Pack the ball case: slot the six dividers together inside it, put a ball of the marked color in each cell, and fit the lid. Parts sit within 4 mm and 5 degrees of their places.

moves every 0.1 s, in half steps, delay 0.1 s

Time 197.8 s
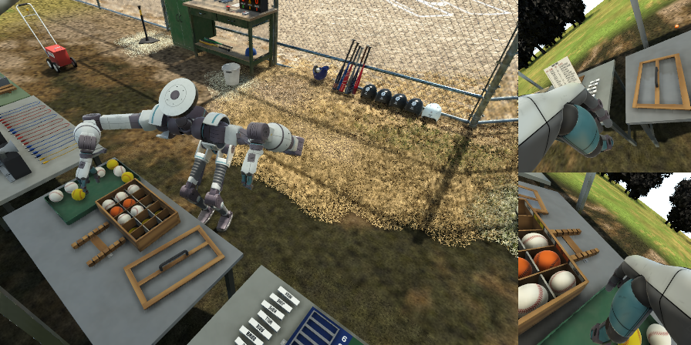C542 R250802566500600500474500404049t521510653i521606655m509554592e215776696 L484752516500600500523500597014t521460654i534425655m509425655e546769610

R400500545
R400498545499502501500
R399498544
R399500544
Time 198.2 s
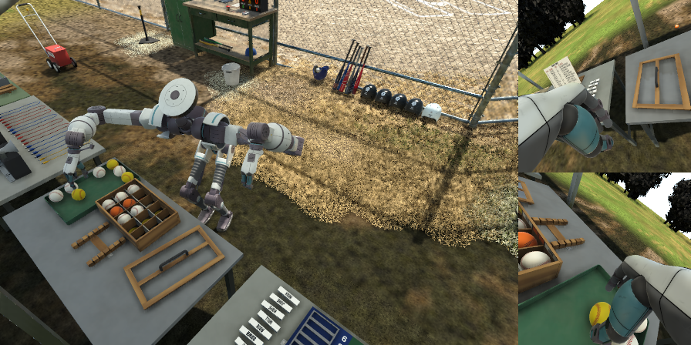C542 R228802576500600500473500404049t521510653i521606655m509554592e217772713 L484752516500600500523500597014t521460654i534425655m509425655e546769610

R402502544
R411506542
R424512535
R448528523
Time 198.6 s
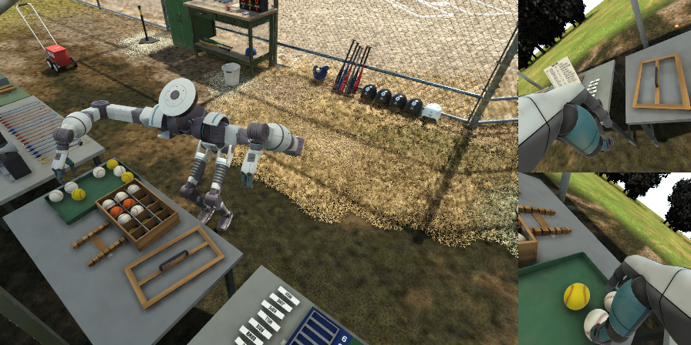C542 R209804585501600500473500404049t521510653i521606655m509554592e220769723 L484752516500600500523500597014t521460654i534425655m509425655e546769610

R473540512
R490530504
hold
hold
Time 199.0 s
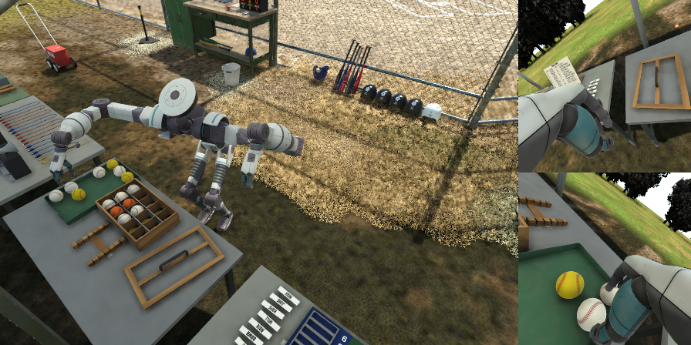C542 R205809586500600500473500404049t521510653i521606655m509554592e220768725 L484752516500600500523500597014t521460654i534425655m509425655e546769610

hold
hold
R499520499
R499538499
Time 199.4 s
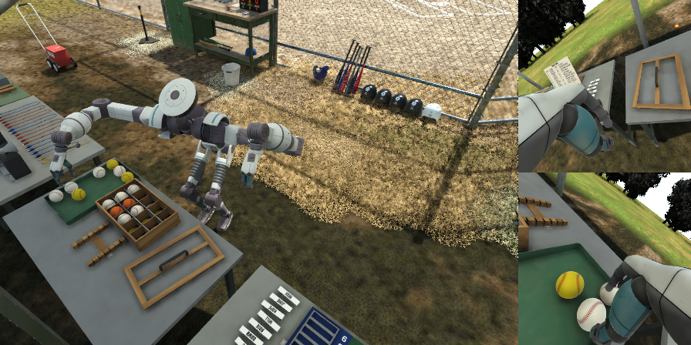C542 R205811586500600500473500404049t521510653i521606655m509554592e220768726 L484752516500600500523500597014t521460654i534425655m509425655e546769610

R499548499501500501500
R499546499
R500540500
R499534501
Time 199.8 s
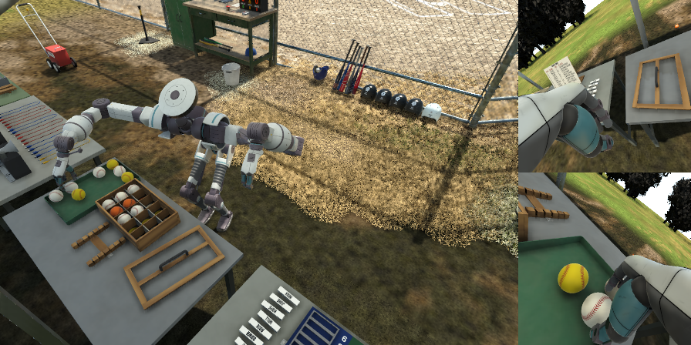C542 R205820586500600501473501404049t521510653i521606655m509554592e220769726 L484752516500600500523500597014t521460654i534425655m509425655e546769610

R500518500
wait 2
Rt500502500i500498500
Rt500505500i500495500
hold
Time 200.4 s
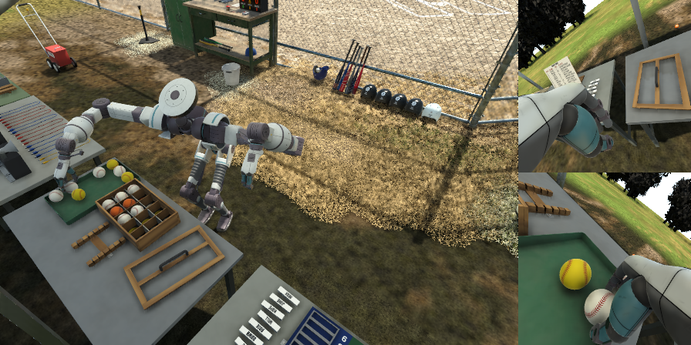C542 R205823586500600500473500404048t521511653i521605655m509554592e220769726 L484752516500600500523500597014t521460654i534425655m509425655e546769610

Rt500505500i500495500
Rt501500500i500499500
Rt501504500i501495500m500500499
Rt501509500i502490500m500500496
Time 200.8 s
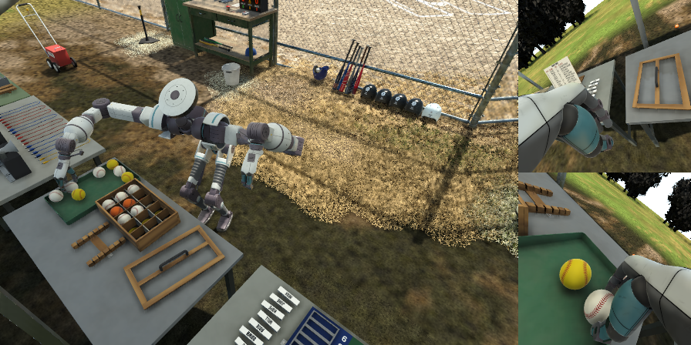C542 R205823586500600500473500404044t522513653i521602655m509554592e220769726 L484752516500600500523500597014t521460654i534425655m509425655e546769610

Rt500512499i502488499
Rm500500496
Rt500513499i501488499m500500496
Rm500500496
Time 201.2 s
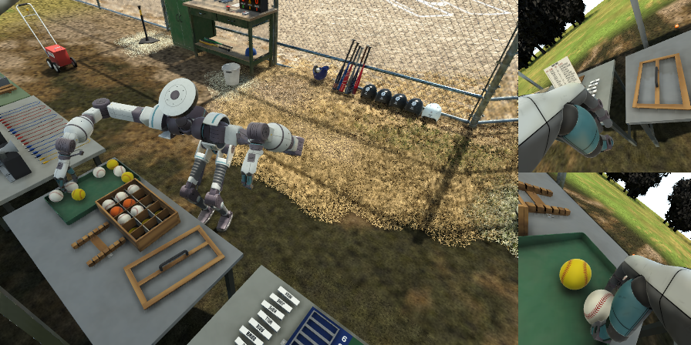C542 R205823586500600500473500404042t521515653i522600654m509554588e220769726 L484752516500600500523500597014t521460654i534425655m509425655e546769610

Rm500500496
hold
R500496500m500500496
R500472500
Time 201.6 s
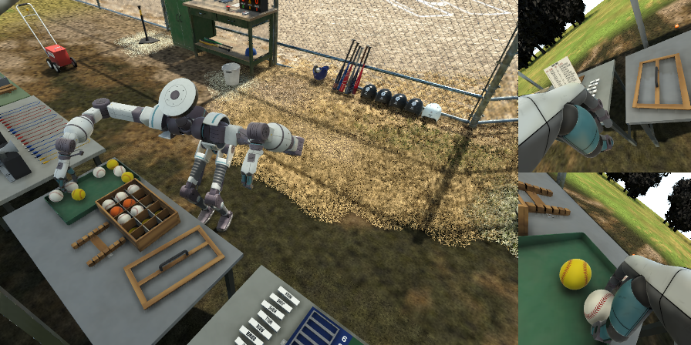C542 R205823586500600500473500404042t521515653i522600655m509554583e220769726 L484752516500600500523500597014t521460654i534425655m509425655e546769610

R500442500
R507414499m500501498
R517402495
R543414488500494500500
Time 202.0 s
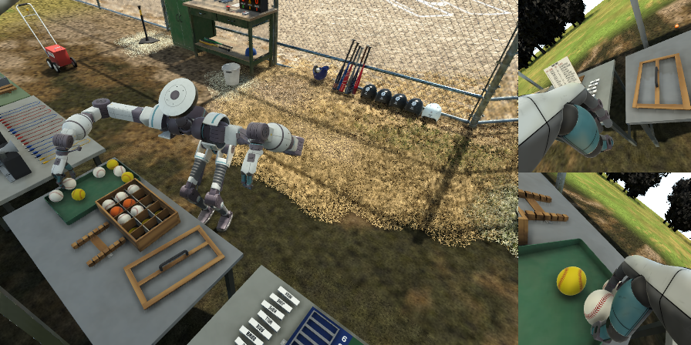C542 R206809586499600500473500404042t521515653i522600655m509555580e220768724 L484752516500600500523500597014t521460654i534425655m509425655e546769610

R570438479500488500500
R590468474501486499500
R602490472501484499500
R606498470500482500500e490506463 Le500502500
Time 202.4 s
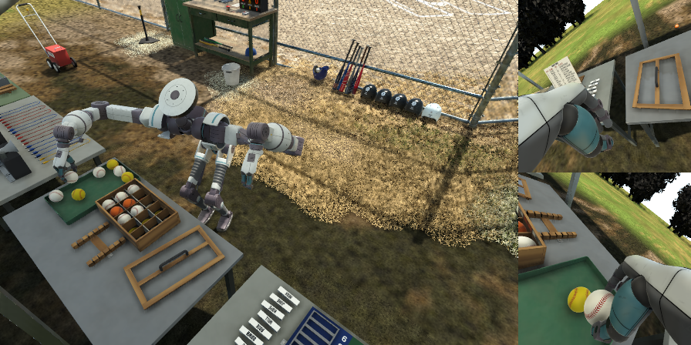C542 R222798581500600500481500402042t521515653i522600655m509555579e218771718 L484752516500600500523500597014t521460654i534425655m509425655e546769610

R606500470499482499500e489504458
R605498469499484499500e489508450 Le498500504
R606502470501484499500e488512446
R606500470501484499500
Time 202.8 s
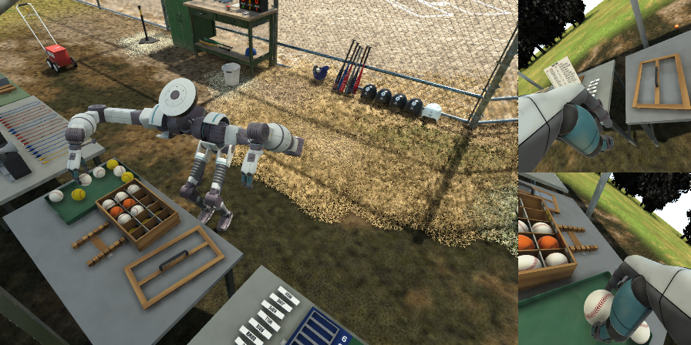C542 R245798575499600500494500400042t521515653i522600655m509555579e216772707 L484752516500600500523500597014t521460654i534425655m509425655e546769610

R605498469500484497500
R605498469500484497500t502513499m500501499
R605500472500484500500
R605500472500484500500
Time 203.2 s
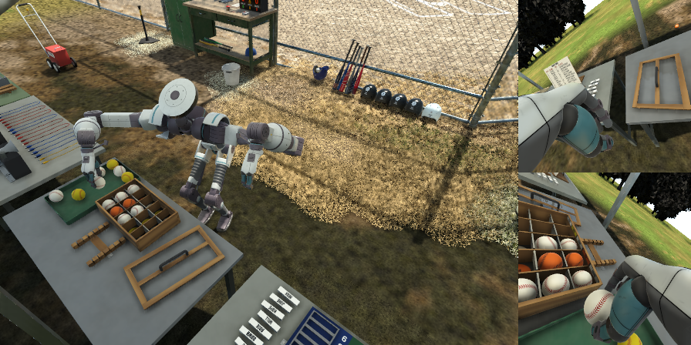C542 R268798569500600500506500400043t521515653i522600655m509556579e214776691 L484752516500600500523500597014t521460654i534425655m509425655e546769610

R606500470500484497500e502510414
R606498470500484497500e505508411
R606498470500484500500e510508404
R606502470500484500500e514506403
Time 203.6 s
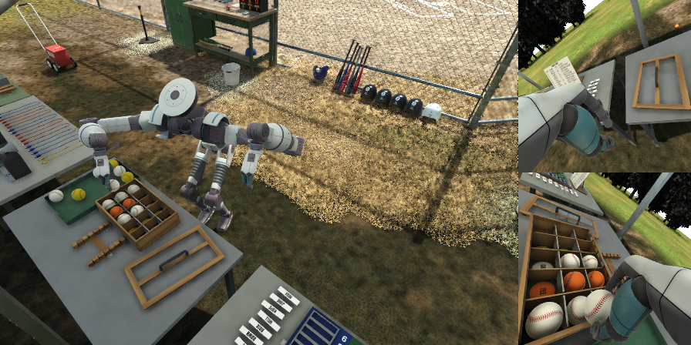C542 R291798563500600500518500402043t522515653i522600655m509556578e216778671 L484752516500600500523500597014t521460654i534425655m509425655e546769610

R606500470499482499500
R605498472499482499500
R605500472500484500500
R603502470500484500500
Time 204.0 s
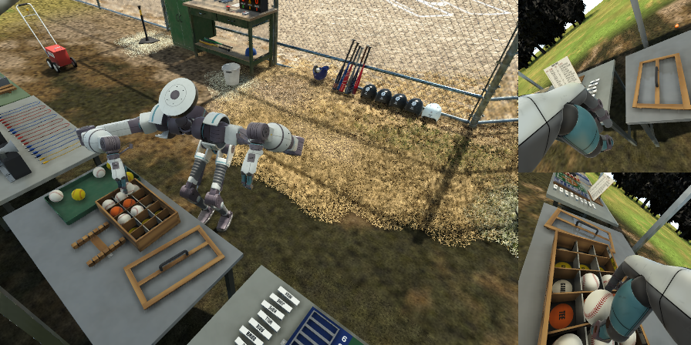C542 R313798557500600500530500405043t522515653i522600655m509556578e221779648 L484752516500600500523500597014t521460654i534425655m509425655e546769610

R599504472499482499500
R580516478499486499500e531508431
R557532485500492500500e523512454
R533548491e515524478
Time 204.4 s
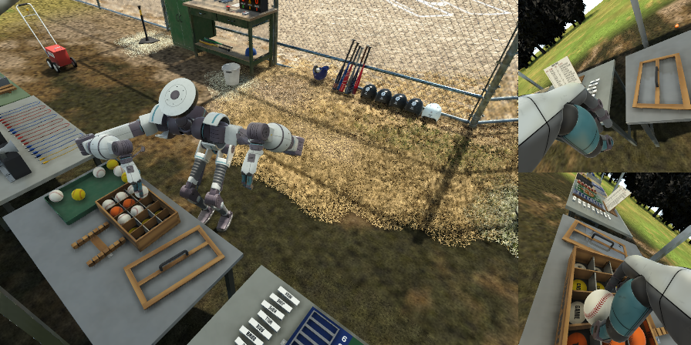C542 R333801551499600500540500408043t522515653i522600655m509556578e228782632 L484753515500600500523500597014t521460654i534425655m509425655e546769610

R519558497e504532496
R507560499e500532506
R501550499
R500526500
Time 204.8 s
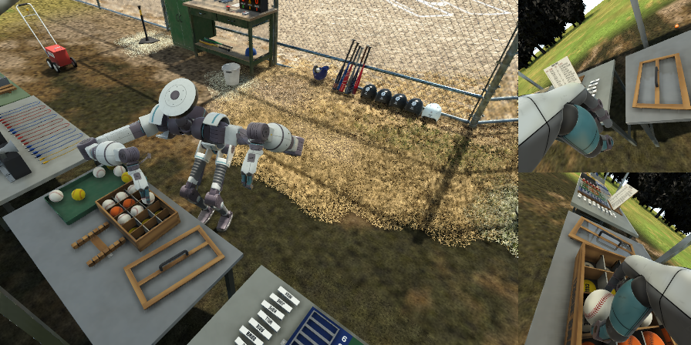C542 R337813551500600500541500409043t522515653i522600655m509556578e229788632 L484752516500600500523500597014t521460654i534425655m509425655e546769610

R500508503
hold
hold
R500498497
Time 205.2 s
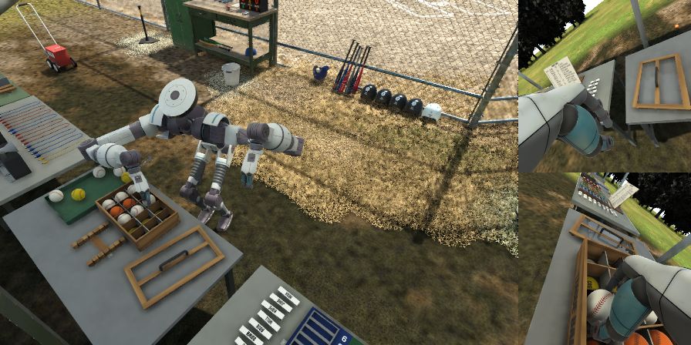C542 R337815551500600500541500409043t522515653i522600655m509556578e229789632 L484752516500600500523500597014t521460654i534425655m509425655e546769610

R500496497t500509499i500491499
Rt500503500i500497500
Rt500499500i500501500
hold
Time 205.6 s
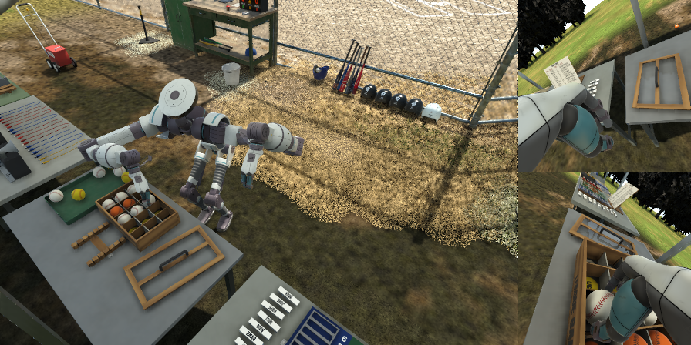C542 R337814550500600500541500409044t522514653i521601654m509556578e229788632 L484752516500600500523500597014t521460654i534425655m509425655e546769610

Rt500499500i500501500
Rt500496500i500504500m500499506
Rt500496500i500505500m500499507
Rm500500507
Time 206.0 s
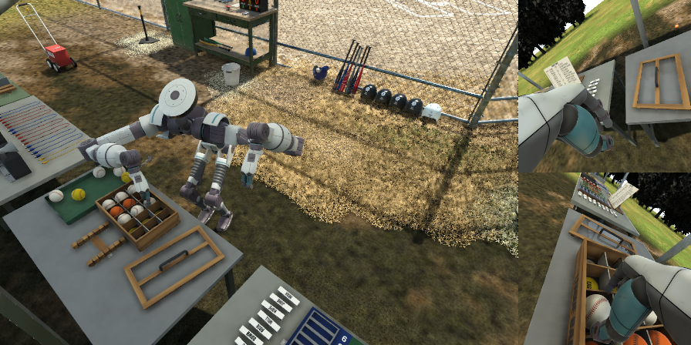C542 R337814550500600500541500409047t522512653i521603655m509555581e229788632 L484752516500600500523500597014t521460654i534425655m509425655e546769610

Rm500500507
Rm500500506
Rm500499506
hold
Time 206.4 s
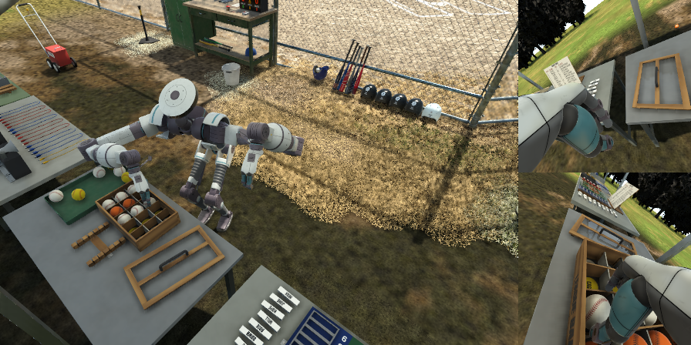C542 R337814550500600500541500409050t522510653i521606654m509555590e229788632 L484752516500600500523500597014t521460654i534425655m509425655e546769610

R500494500
R500472500
R496450501
R479444503500502500500
